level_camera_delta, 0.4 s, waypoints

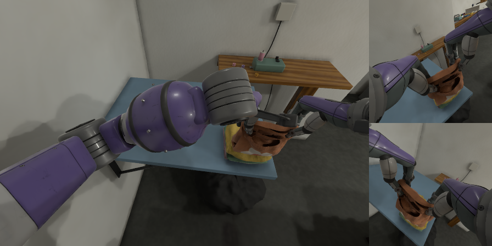R 264 323 271, -26 96 11, -10 -14 99, 2, tips 12 34 125, 22 50 126, 4 52 127, -13 47 122. L 172 322 283, 28 96 3, -38 14 -91, 2, tips 17 -33 125, 17 -50 125, 5 -48 126, -12 -47 122. Base. Head 8 48. Camera 545, 0 74 67, 100 0 0

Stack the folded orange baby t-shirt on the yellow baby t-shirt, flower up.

R515588613475501500498t505526490i498485494m501490495r500500500 L514587616476500508498t501475491i503516494m500506497 B500500500
